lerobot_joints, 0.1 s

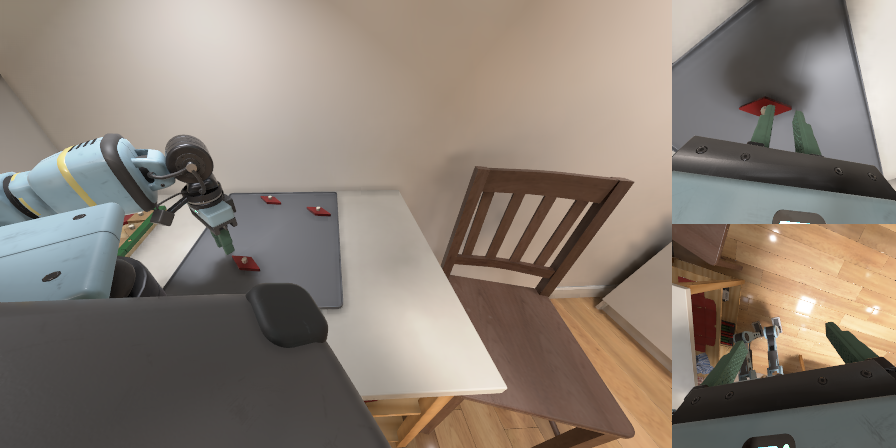R joints 151 58 -76 117 -58 114 -112, 386 -277 275, 0 0 -100, 0 -100 0, 110. L joints 124 133 -83 134 -86 94 18, 187 541 69, 0 1 -100, -28 96 1, 27. Torso joints 291. Base. Head 57 37. Camera 196 73 425, 43 67 -60, 84 -54 0
{"right_j1.pos": 151.2, "right_j2.pos": 58.3, "right_j3.pos": -76.3, "right_j4.pos": 117.2, "right_j5.pos": -58.4, "right_j6.pos": 114.3, "right_j7.pos": -112.3, "right_grip.pos": 100, "left_j1.pos": 124.2, "left_j2.pos": 132.6, "left_j3.pos": -83.4, "left_j4.pos": 133.9, "left_j5.pos": -85.9, "left_j6.pos": 94.4, "left_j7.pos": 17.8, "left_grip.pos": 24, "t1.pos": 290.8, "forward.pos": 0.0, "left.pos": 0.0, "turn_left.pos": 0.0, "pan.pos": 57.3, "tilt.pos": 37.2}

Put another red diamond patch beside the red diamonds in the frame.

{"right_j1.pos": 150.7, "right_j2.pos": 58.5, "right_j3.pos": -76.5, "right_j4.pos": 117.5, "right_j5.pos": -58.7, "right_j6.pos": 114.0, "right_j7.pos": -112.4, "right_grip.pos": 100, "left_j1.pos": 124.6, "left_j2.pos": 128.7, "left_j3.pos": -87.4, "left_j4.pos": 135.5, "left_j5.pos": -88.3, "left_j6.pos": 92.3, "left_j7.pos": 25.2, "left_grip.pos": 24, "t1.pos": 294.6, "forward.pos": 0.0, "left.pos": 0.0, "turn_left.pos": 0.0, "pan.pos": 57.2, "tilt.pos": 37.2}
